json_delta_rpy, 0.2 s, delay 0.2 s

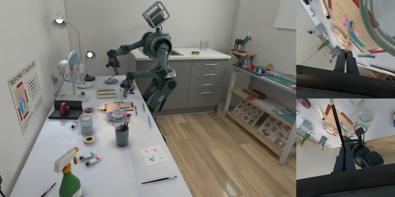R 449 275 205, -14 76 -63, -63 -56 -53, 3. L 407 464 81, 34 81 -48, -81 -1 -58, 7. Base. Camera 573 1831 685, -23 -88 -42, -97 23 3

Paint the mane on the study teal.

{"right": {"grip": 0.00}, "left": {"position": {"x": -2.6, "y": 2.4, "z": 10.9}, "grip": 0.00}}
